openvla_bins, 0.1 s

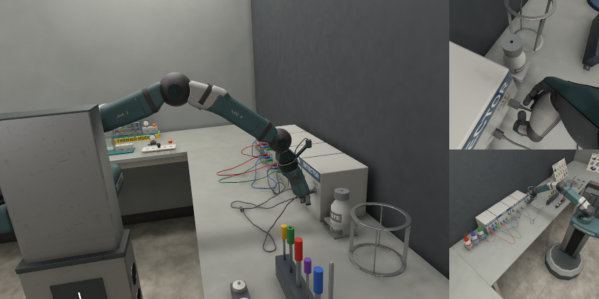R 279 158 1080, 35 48 80, 17 81 -56, 7, tips 17 32 106, 18 63 108, 6 44 71. Base. Camera 588, -8 -95 -30

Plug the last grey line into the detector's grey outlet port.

128 128 128 128 128 128 0 128 128 128 128 128 128 128 128 128 128 128 128
